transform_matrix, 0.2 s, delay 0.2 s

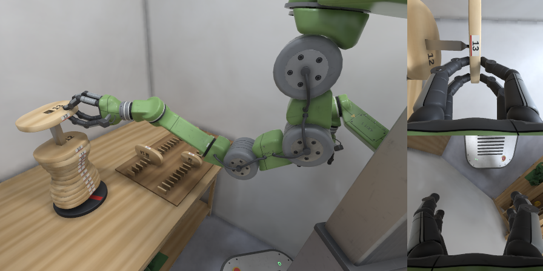R 260 -141 147, 0 0 -100, 0 100 0, 126, tips 18 -74 147, 18 74 147, -18 74 147, -18 -74 147. L 329 755 363, 14 99 -2, 0 2 100, 11, tips 19 13 146, 18 -14 146, -18 -13 146, -18 14 146. Base. Camera -273 480 637, 82 -20 -53, -19 -98 8
right matrix: -1.000 0.001 -0.001 0.260 0.001 1.000 -0.001 -0.141 0.001 -0.001 -1.000 0.147; gripper: 0.126; thumb: 0.018 -0.074 0.147; index: 0.018 0.074 0.147; middle: -0.018 0.074 0.147; ring: -0.018 -0.074 0.147
left matrix: -0.990 0.000 0.138 0.329 0.138 0.023 0.990 0.755 -0.003 1.000 -0.023 0.363; gripper: 0.011; thumb: 0.019 0.013 0.146; index: 0.018 -0.014 0.146; middle: -0.018 -0.013 0.146; ring: -0.018 0.014 0.146
base: 0.000 0.000 0.000

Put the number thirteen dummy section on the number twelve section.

right matrix: -1.000 0.001 0.000 0.260 0.001 1.000 0.000 -0.141 0.000 0.000 -1.000 0.147
left matrix: -0.990 0.002 0.139 0.329 0.139 0.022 0.990 0.756 -0.001 1.000 -0.022 0.337; gripper: 0.000; thumb: 0.019 -0.013 0.131; index: 0.018 0.023 0.123; middle: -0.018 0.023 0.123; ring: -0.018 -0.022 0.124
